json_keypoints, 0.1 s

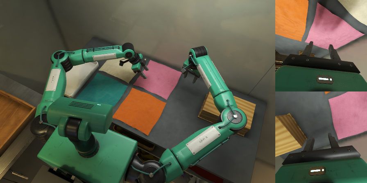R 694 -259 161, 0 0 -100, 30 96 0, 50. L 666 10 112, 11 -49 -86, 98 21 1, 57. Base. Camera -91 -270 1132, 50 22 -84, 40 -92 -1
{"right": {"points": [693.3, -259.6, 281.3, 683.2, -292.9, 161.2, 704.0, -226.0, 161.4]}, "left": {"points": [653.0, 69.3, 215.9, 703.9, 18.2, 112.7, 628.9, 2.3, 112.0]}, "base": [0.0, 0.0, 0.000]}

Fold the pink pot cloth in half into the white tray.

{"right": {"points": [695.9, -250.1, 277.2, 681.4, -281.8, 157.1, 710.7, -218.1, 157.2]}, "left": {"points": [661.4, 65.4, 218.3, 710.8, 18.5, 112.3, 635.3, 4.7, 111.0]}, "base": [0.0, 0.0, 0.001]}
